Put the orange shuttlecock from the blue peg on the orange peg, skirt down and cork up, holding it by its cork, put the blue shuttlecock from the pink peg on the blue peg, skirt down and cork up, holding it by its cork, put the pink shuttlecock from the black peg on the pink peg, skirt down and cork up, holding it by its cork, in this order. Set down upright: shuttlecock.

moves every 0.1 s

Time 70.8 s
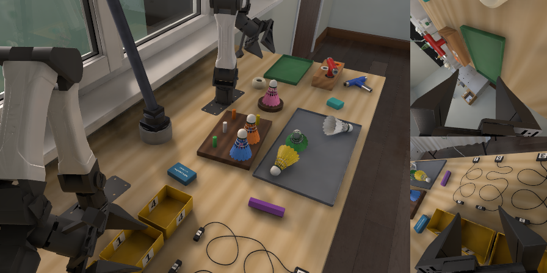C537 R478629337581558513496527404075 L564633562580559504455556570075

hold
L499494497500501500500
L499485493499503501500
L499473487500509501500
L500460482502517501500
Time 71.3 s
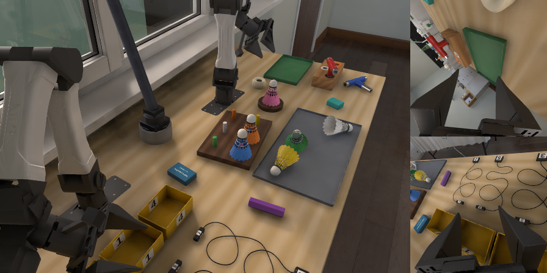C537 R478629337581558513496527404075 L564631560580560502456556570075

L503453477507522501500
L507455467512526503500
L509470453512527504500
L510484442512528504500
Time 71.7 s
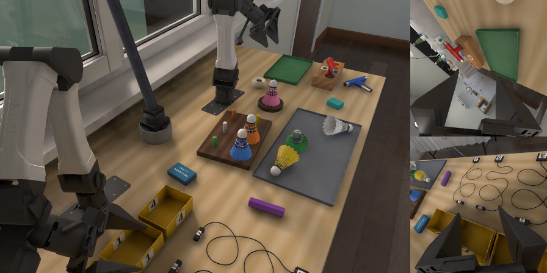C537 R478629337581558513496527404075 L567619554578561491472548583075

L510494441514527504500
L511500445516526504500
L508507445515525504500
L504511443513523505500
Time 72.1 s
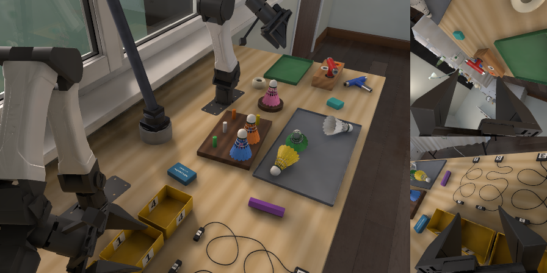C537 R478629337581558513496527404075 L572617539574564480493538592075

L501510444513522505500
L498509445513521505500
L495509445513521504500
L492509446513520504500
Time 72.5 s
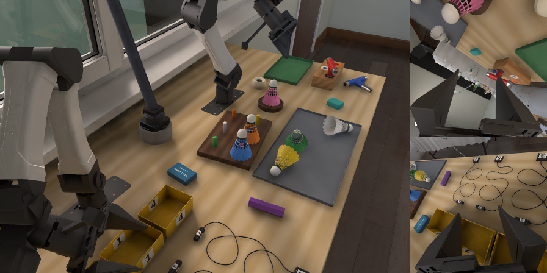C537 R478629337581558513496527404075 L572618519565569467520526594075

L489509447513519504500
L487508448513518504500
L485508450513517504500
L483509452513516504500
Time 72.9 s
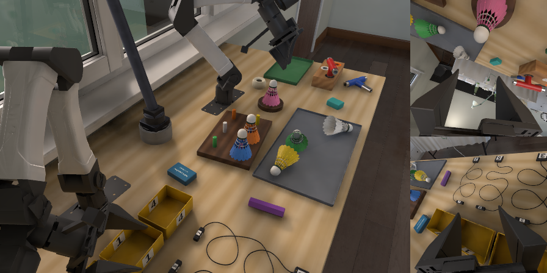C537 R478629337581558513496527404075 L568619500553574459544516588075

L482508453513516503500
L481505454513516501500
L479503455513516500500
L475502455512516500500
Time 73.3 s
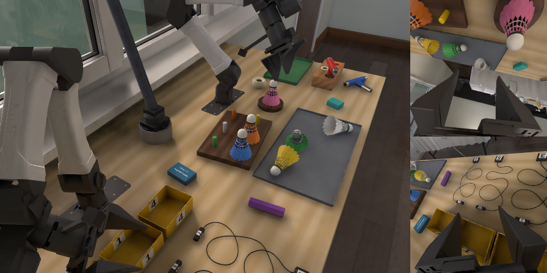C537 R478629337581558513496527404075 L561621484540580455566509575075

L471502457512517501500
L467503458512517501500
L464502458512517501500
L462501457512518501500
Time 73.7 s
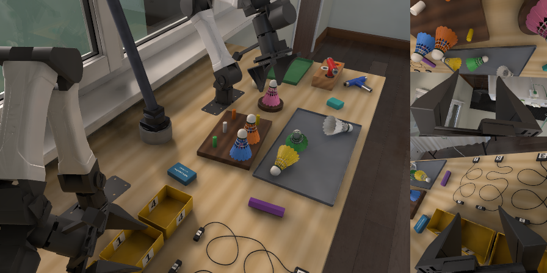C537 R478629337581558513496527404075 L549623470526586456583504556075

L460500457511519500500
L461500457511519501500
L465499462510518500500
L473498469508516500500
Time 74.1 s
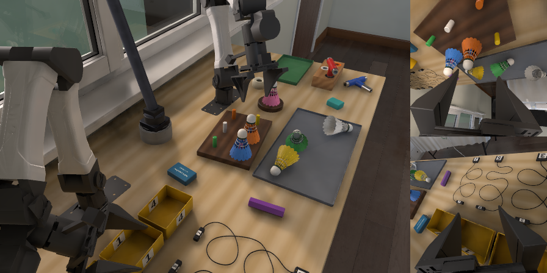C537 R478629337581558513496527404075 L537624457514591460594501535075

L482497479506511500500
L491496489
hold
hold
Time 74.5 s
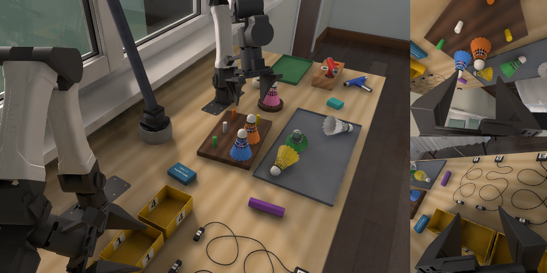C537 R478629337581558513496527404075 L534624453510592462596501528075

L501497498501500499500
L503505492498500499500
L505514485496501500500
L507527478495501500500
L508539474495501501500
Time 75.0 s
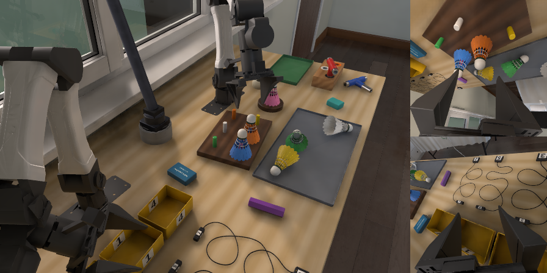C537 R478629337581558513496527404075 L534627451511591460596501528075

L506542480498502501500
L506536486500501502460
L504524491499501501460
L503515494499501501463
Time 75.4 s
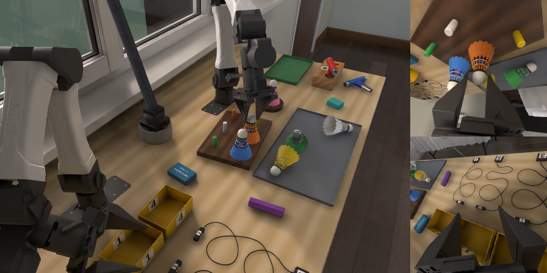C537 R478629337581558513496527404075 L536636448510592462596502528035

hold
hold
L500508499501501501495
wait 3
L499496504502501502500
L499484508503499502500
L498468514504494501500
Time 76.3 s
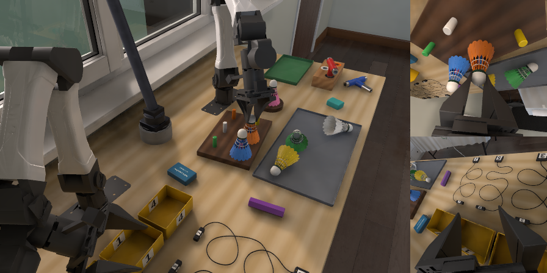C537 R478629337581558513496527404075 L536637448510592461596501528025

L497453520505487500500
L494446528503479499500
L489450541503473498500
L482468560504469498500
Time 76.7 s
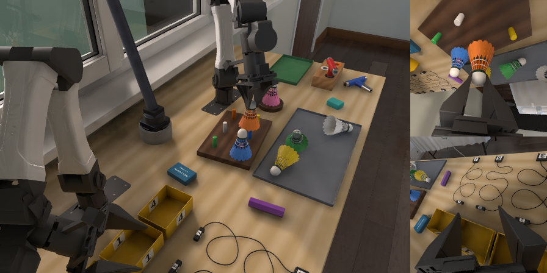C537 R478629337581558513496527404075 L536626450513592463593501536025

L477488573506468498500
L477501574506469499500
L480511569506473499500
L485516553506481499500
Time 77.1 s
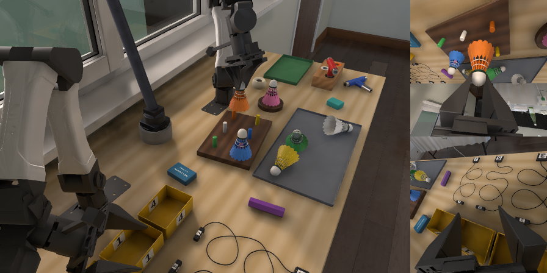C537 R478629337581558513496527404075 L528620468522591466582502558025

L491514535504488499500
L496511520
hold
hold
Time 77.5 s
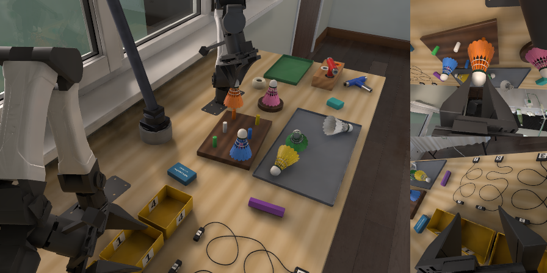C537 R478629337581558513496527404075 L525622475524592470577501564025

hold
L502507498499499499500
L503512492497501499500
L503522490495501500500
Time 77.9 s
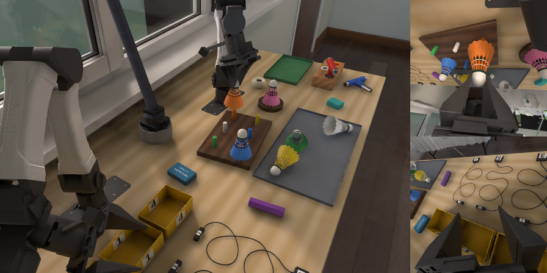C537 R478629337581558513496527404075 L525623475525592470576501565025

L503530489495502500500
L502533492
L501532495497502501500
L500526496498502501500
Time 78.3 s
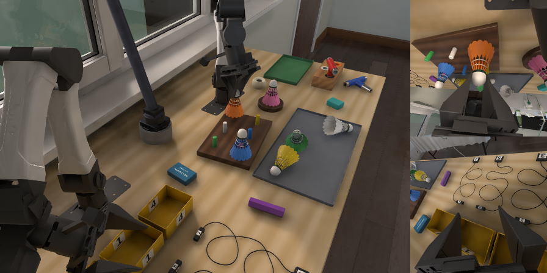C537 R478629337581558513496527404075 L526632475525592469576501565025

L500520497
L500514498499501501500
L500509498499501501540
L500506499499501501540
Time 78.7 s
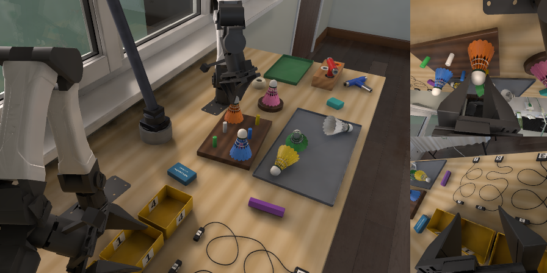C537 R478629337581558513496527404075 L526636475524592469576501565040

L500504499500501501535
hold
hold
hold
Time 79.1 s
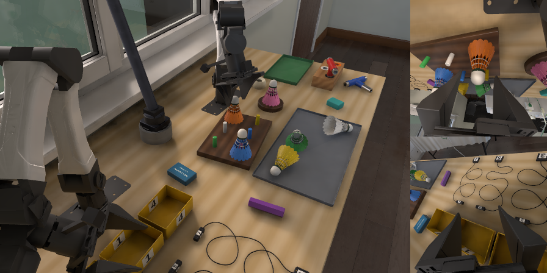C537 R478629337581558513496527404075 L526636475524592469576502565065

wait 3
L499496503502502501500
L498487504503504501500
L498476498502509501500
L498464486500515501500
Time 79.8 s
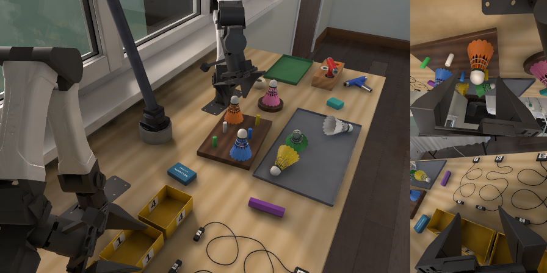C537 R478629337581558513496527404075 L526636475524592470577501564075

L498461463495521500500
L499466444492526499500
L499476432491529498500
L500483424490532498500
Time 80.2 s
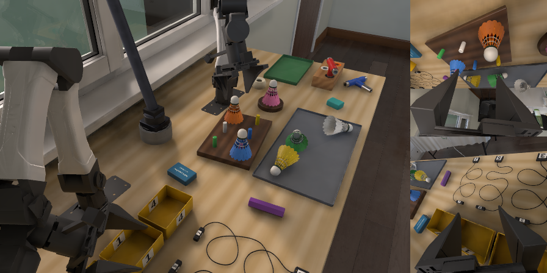C537 R478629337581558513496527404075 L526626465518592464587502549075

L500489421491532498500
L501491423490531498500
L502493428491528498500
L504494435493525498500
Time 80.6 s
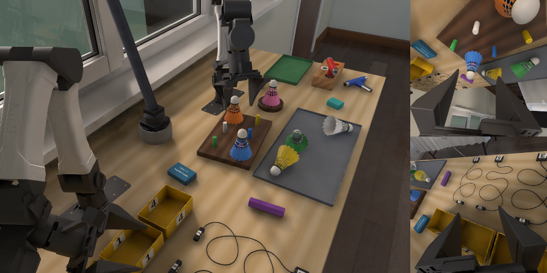C537 R478629337581558513496527404075 L526625447509590458597502526075

L504495448
L503494461496512500500
L502494474
hold
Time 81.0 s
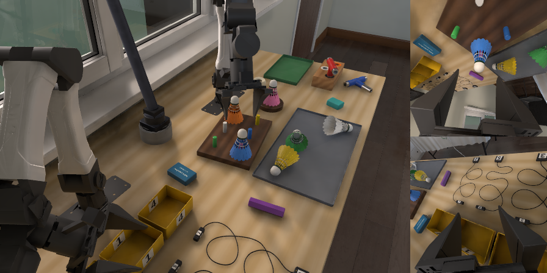C537 R478629337581558513496527404075 L526626436505590456599501513075

L502495489
hold
L502497491
L503505488
L503515484497502501500
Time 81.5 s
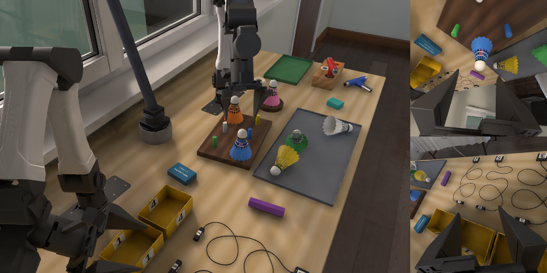C537 R478629337581558513496527404075 L526625435504590456599501511075

L505528479
L506539478
L506542484501501501500
L505537490502501502460
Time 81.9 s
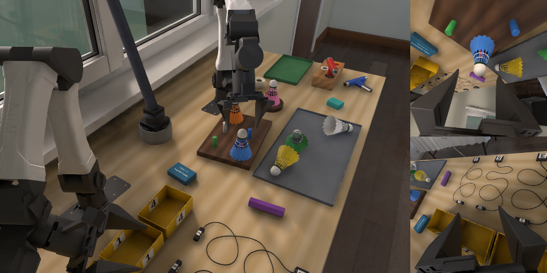C537 R478629337581558513496527404075 L527631431503589455599502511075

L503525493501501501460
L502515496500501501460
L501510498500502501469
hold
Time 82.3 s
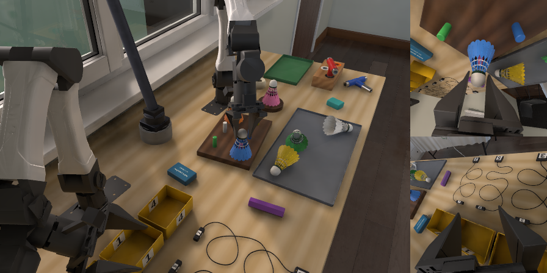C537 R478629337581558513496527404075 L528637429503590456599502511033

hold
L501509501
L501509501502501501500
L501509501502501501495
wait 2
L500495504
L501480508503500501500
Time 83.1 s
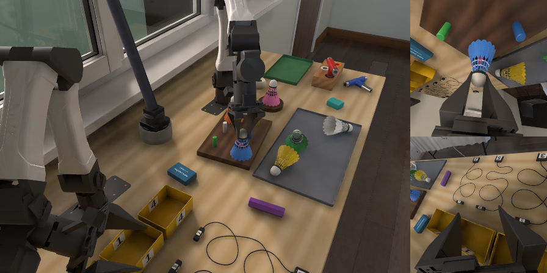C537 R478629337581558513496527404075 L528637429503590456599502511025

L503463512504496500500
L506448518504493499500
L511447528503490499500
L516458543502488499500
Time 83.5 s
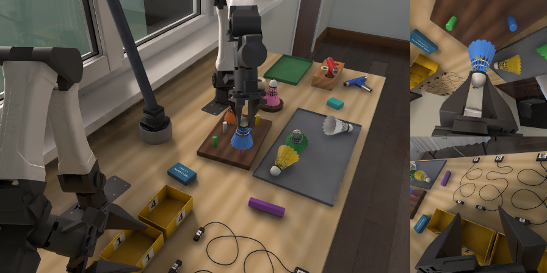C537 R478629337581558513496527404075 L529626431504590457599502513025

L519475556503488500500
L519490559502489500500
L515503548501492500500
L510512535501495500500
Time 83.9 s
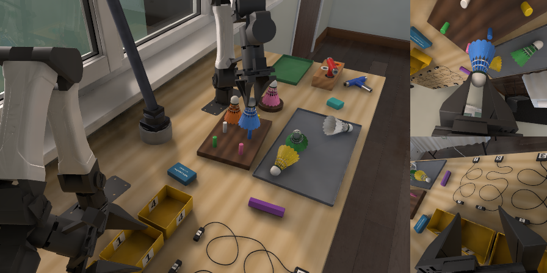C537 R478629337581558513496527404075 L535621444509589456597502524025

L506512519
hold
hold
hold
L503505496497501500500
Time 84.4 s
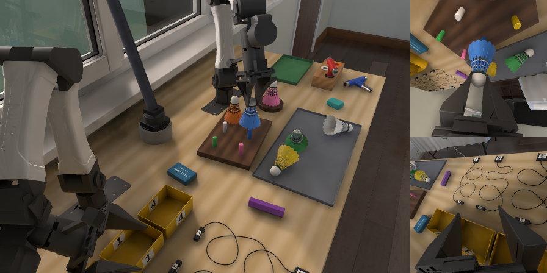C537 R478629337581558513496527404075 L535623448510590458597502526025

L503511493
L504522491497502500500
L504533491
L503537493499502500500
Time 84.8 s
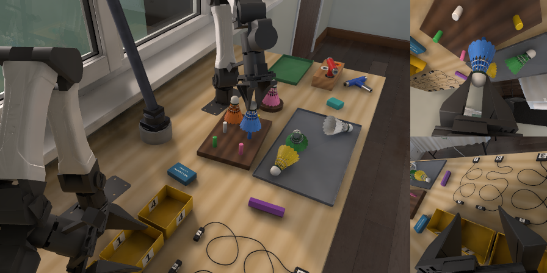C537 R478629337581558513496527404075 L536627447510590457597502526025

L502537497500501501500
L502530498500501501500
L502523499500501501500
L502516499
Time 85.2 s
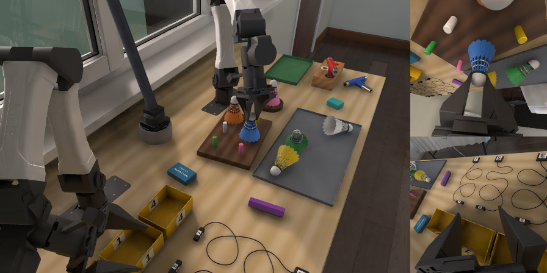C537 R478629337581558513496527404075 L536636448509591459597502526025

L501513499500501501540
L501510499500501501540
L500509500500501501540
L500508500501501501524
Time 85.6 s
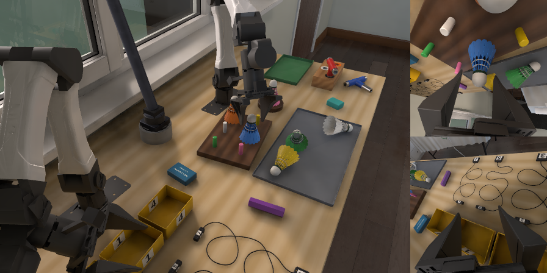C537 R478629337581558513496527404075 L536638447510590458597502526069

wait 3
L500505500500501501500
hold
hold
L499494504501499501500
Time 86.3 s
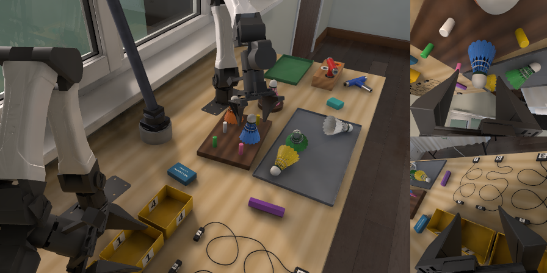C537 R478629337581558513496527404075 L536638447509591459597502526075

L499484509502495501500
L500473514503488500500
L502462517502480500500
L507458520500473498500
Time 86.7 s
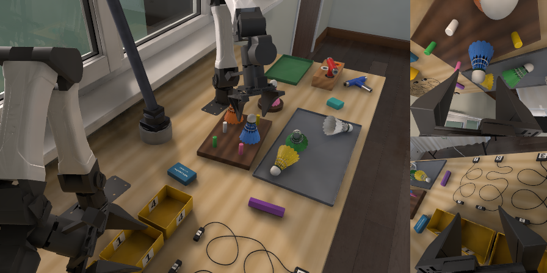C537 R478629337581558513496527404075 L536633450511591461595502532075

L511462526500468498500
L512474535502465498500
L512485542504464499500
L513493546505463500500
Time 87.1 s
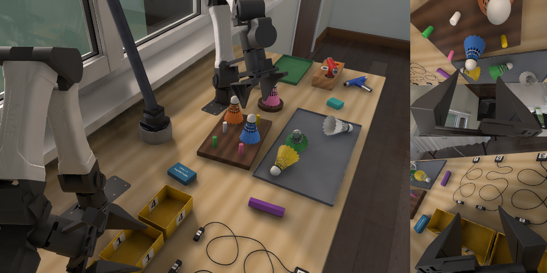C537 R478629337581558513496527404075 L538626455521591464585501553075

L512497547504464500500
L512500547504465500500
L511503546504466500500
L510505546505467500500
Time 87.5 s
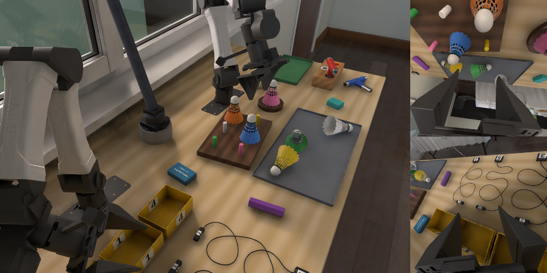C537 R478629337581558513496527404075 L542624467532591473563501578075

L510505545505468500500
L511504544504468500500
L510505545504468500500
L510505544504469501500
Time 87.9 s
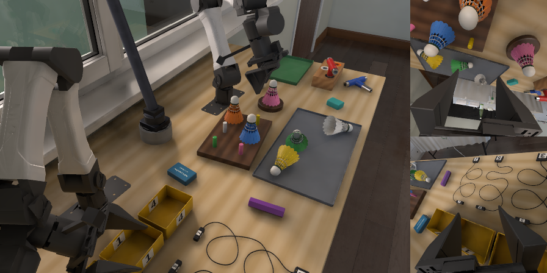C537 R478629337581558513496527404075 L545624475537591482543501590075

L508506544504470501500
L508505543504470501500
L507505542503471501500
L507505541503471501500
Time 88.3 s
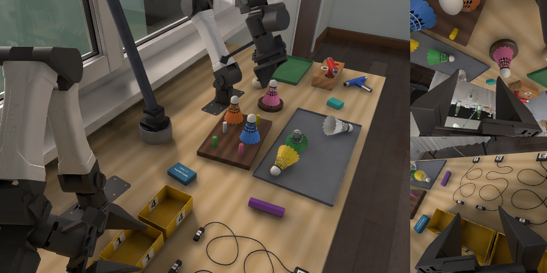C537 R478629337581558513496527404075 L549624487541591494513501599075

L507505540503471501500
L507506540503471502500
L507507538503473502500
L508506533502477501500
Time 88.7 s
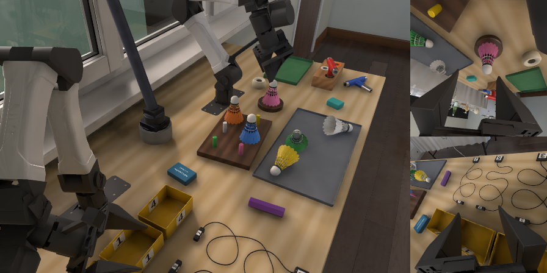C537 R478629337581558513496527404075 L552625495541591504489500599075

L507505525500483500500
L505504516500490500500
hold
hold
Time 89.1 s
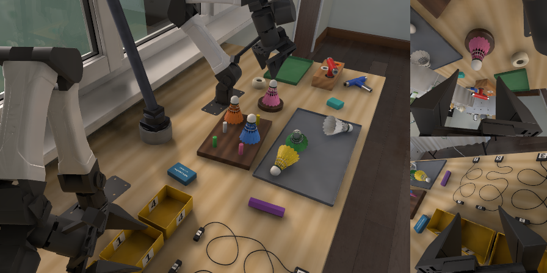C537 R478629337581558513496527404075 L554625502540591512472500596075

hold
L509509497499502499500
L516515495498502498500
L523526495498503497500
L526534496
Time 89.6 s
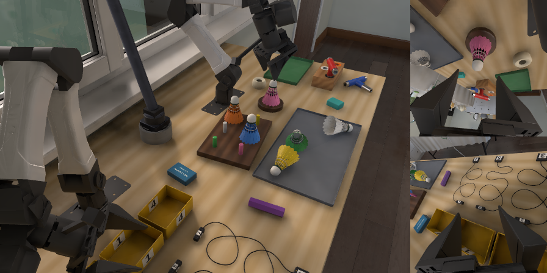C537 R478629337581558513496527404075 L556627502540591512473500596075

L522534498499503499500
L515530500499502500460
L509521500499501501460
L504514501499501501460
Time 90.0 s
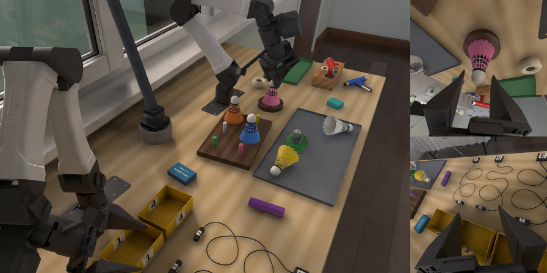C537 R478629337581558513496527404075 L559636502539591512473499596042

L502509500499501501480
L500507500500501501500
hold
hold
L500507500500501501495
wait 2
L495497501500502503500
L491486502501504505500
L489471501501509506500
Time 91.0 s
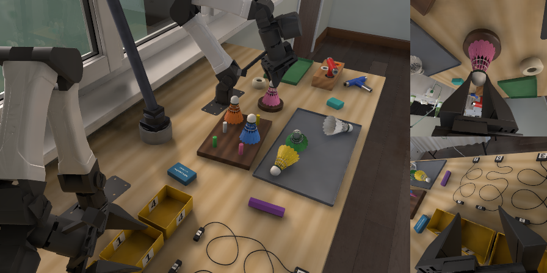C537 R478629337581558513496527404075 L560637503539591512473499596025

L488456500500516507500
L491445496499522504500
L490444493499527504500
L489447488499529504500
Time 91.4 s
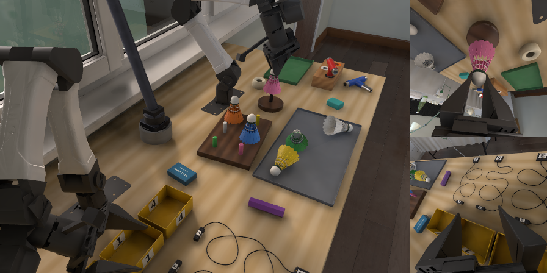C537 R478629337581558513496527404075 L560623502540591506486500599025

L489453481500528503500
L490464470500526501500
L490476459500524499500
L490487450499523498500
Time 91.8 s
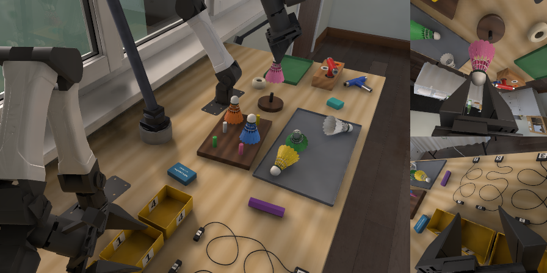C537 R478629337581558513496527404075 L559611494542591495512500599025

L490493445498523497500
L490494444498522497500
L490494443497523496500
L489492442496524496500
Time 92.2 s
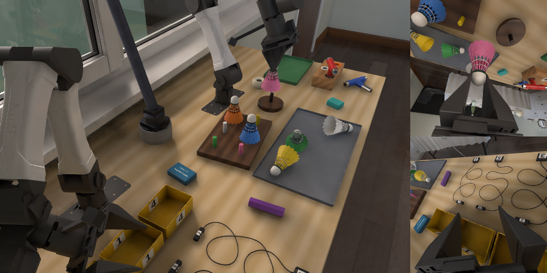C537 R478629337581558513496527404075 L553611479537591484538500592025

L486492440495525496500
L482492440495525497500
L479492439495526498500
L477493439496527498500
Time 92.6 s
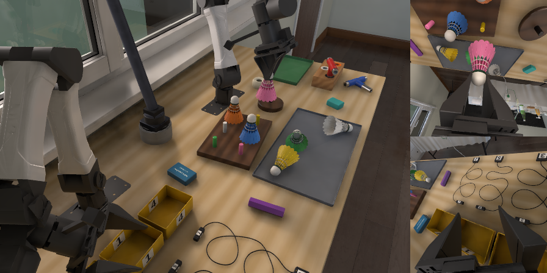C537 R478629337581558513496527404075 L548611466532591475559501581025

L476493439496528498500
L475493440496529499500
L474493441496531499500
L473494442495532499500
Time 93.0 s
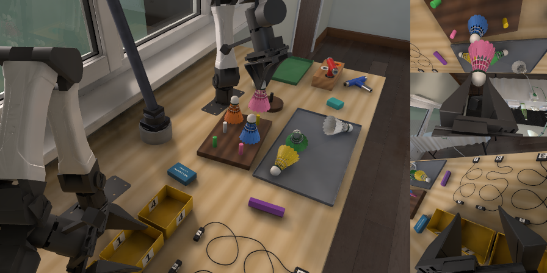C537 R478629337581558513496527404075 L540611449524591467579501561025

L471495442495533499500
L470500441494534499500
L470506442494534499500
L474520451495534499500
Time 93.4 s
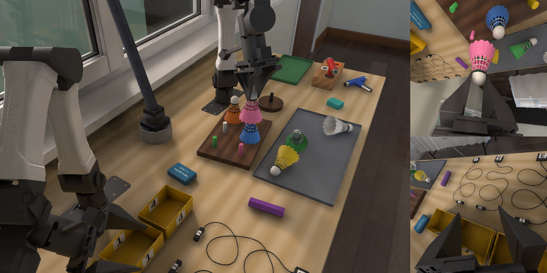C537 R478629337581558513496527404075 L533611437515591461592502540025

L479534465496532500500
L488536483499524500500
L495536499502516501500
L498527505
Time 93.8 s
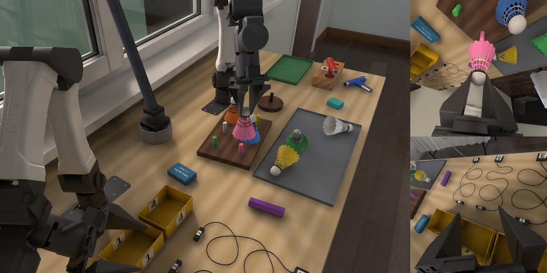C537 R478629337581558513496527404075 L529618429506590457599502517025

hold
hold
hold
L498508493
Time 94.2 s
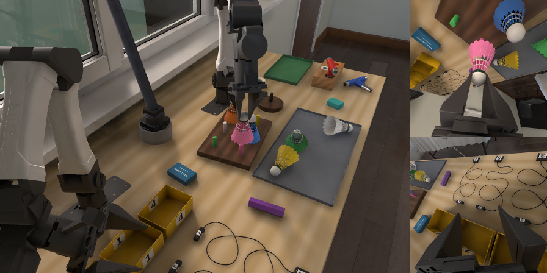C537 R478629337581558513496527404075 L528623430503591459599502512025

L497516491
L496527489498502500500
L496537489
L497541492
